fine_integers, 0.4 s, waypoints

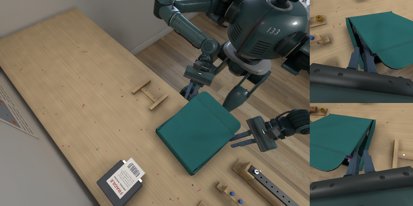R 498 12 129, 64 29 -71, 42 -91 1, 13. L 512 251 127, 61 -37 -70, -51 -86 0, 13. Base. Camera 860 159 710, -35 -33 -88, -75 66 5
49828,1179,12892,-27073,-5939,-11095,1295,51192,25143,12663,26221,-7237,11022,1309,0,0,0

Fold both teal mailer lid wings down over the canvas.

48357,1473,8026,-26984,-5982,-10974,1373,49791,24977,7577,26220,-7369,10895,1379,17,4,2
